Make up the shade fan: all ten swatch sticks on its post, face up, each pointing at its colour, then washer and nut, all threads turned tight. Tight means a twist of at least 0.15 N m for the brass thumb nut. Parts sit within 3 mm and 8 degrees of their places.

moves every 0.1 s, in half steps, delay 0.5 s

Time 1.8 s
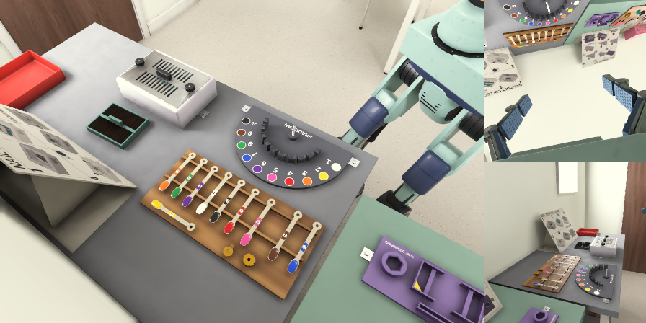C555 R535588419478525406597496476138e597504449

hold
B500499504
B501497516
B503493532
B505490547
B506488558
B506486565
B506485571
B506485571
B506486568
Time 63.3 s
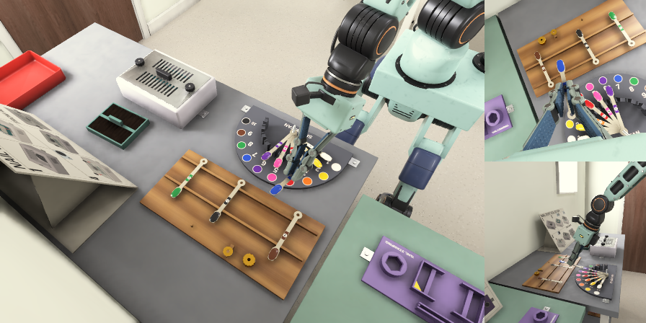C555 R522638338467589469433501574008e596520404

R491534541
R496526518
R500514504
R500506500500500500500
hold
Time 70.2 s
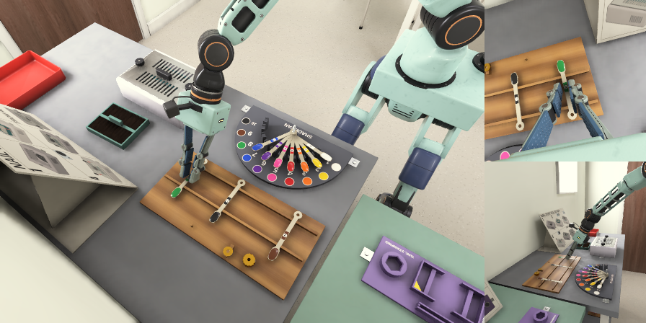C555 R465657346473587458417501555016e548547410

hold
hold
R500486500
R504470502500502500500
R519446510500510500500
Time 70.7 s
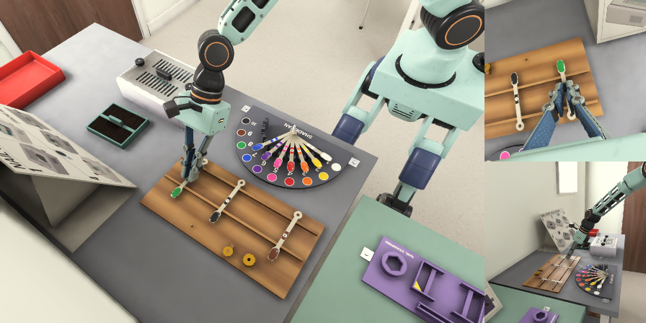C555 R465657346473587458417501555008e548547410

R540432521500518500500
R564436534500528500500
R581450544500536498500
R591466551502540498500
R595476552502544498500
R595486552500544498500
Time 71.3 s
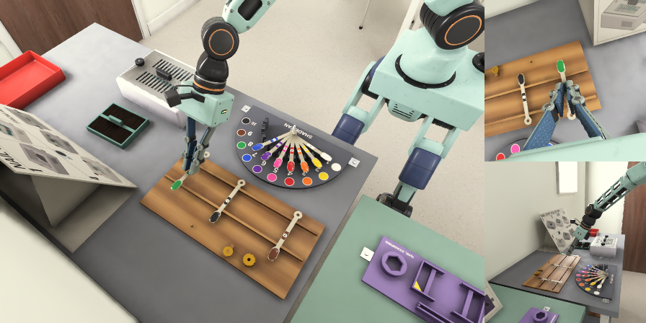C555 R468648348471587460419501559008e553542410

R595492552500544498500
R587500549502540498500
R580508542502536498500
R568518536502532498500
R555530531502526498500
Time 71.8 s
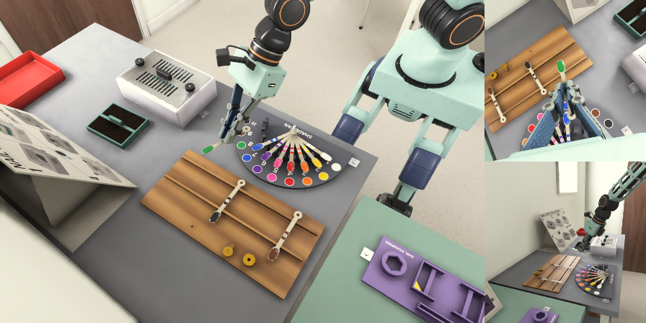C555 R491638360459587472445500584008e580524408

R536534520500518498500
R517530510500510498500
R506520503
hold
R500502500
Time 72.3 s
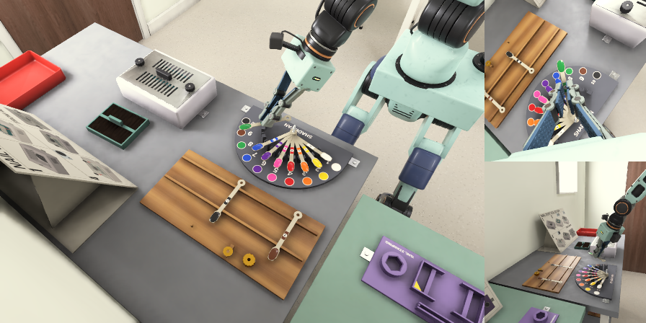C555 R512640372452587488475500597008e602518409

hold
hold
R502504500
R502508500
R502512500
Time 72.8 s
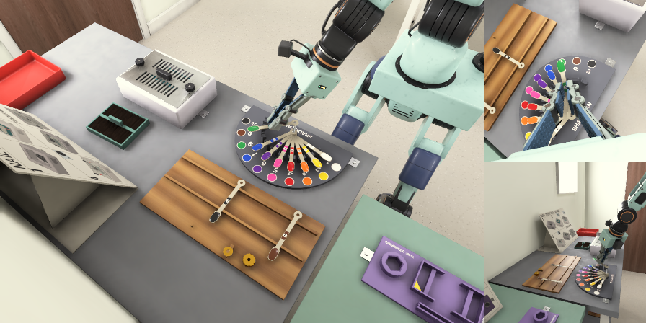C555 R516645374453588491482500598008e602519406

R502514500
R500512500
R500510500
hold
hold
hold
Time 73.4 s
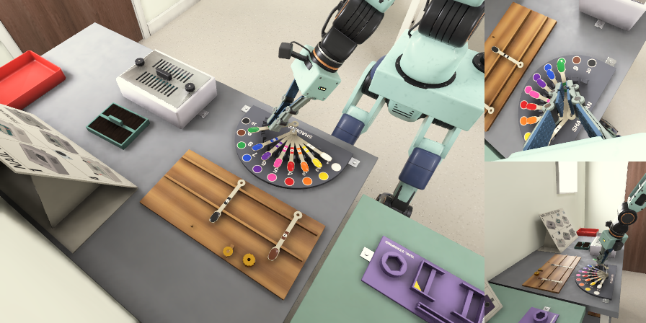C555 R516647374452588491482500598008e601519405

R500504500
R500508500
R500512500
R500512500
R500510498
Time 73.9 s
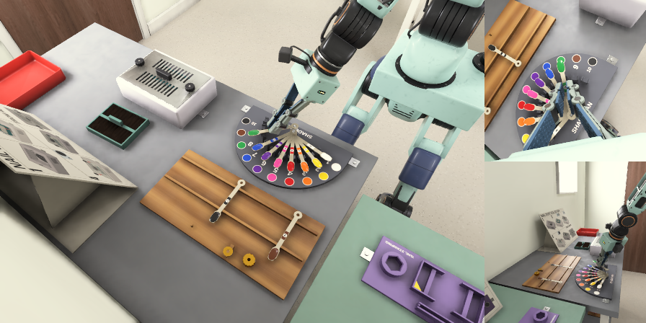C555 R516649374452587491482500598008e600519403

R500506500
hold
hold
hold
R500500500500500502510
